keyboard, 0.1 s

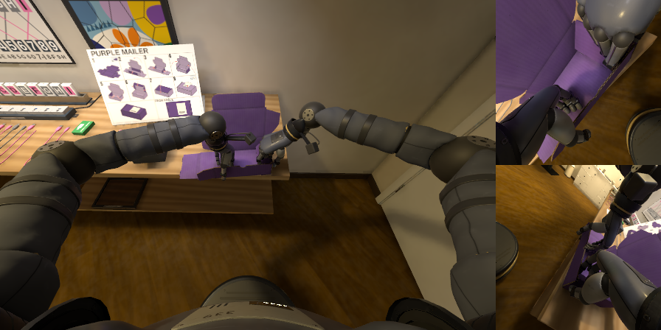R 76 515 409, 0 100 0, -100 0 -4, 13, tips 17 32 124, 15 75 125, 7 44 68, -10 41 61, -22 40 55. L -77 537 389, -9 91 -41, -19 -42 -89, 43, tips 15 -13 125, 21 -70 124, 4 -74 124, -13 -77 122, -28 -83 110. Base. Head 0 52. Camera 1362, 0 79 62, 100 0 0

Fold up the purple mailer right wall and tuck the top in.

R> d1 r1 x12 index -1 1 0 middle 0 0 -2 ring 0 0 -1 little 0 1 -1 L> r2 w1 z28 index 0 -3 -1 middle 0 -3 0 ring 0 -2 0
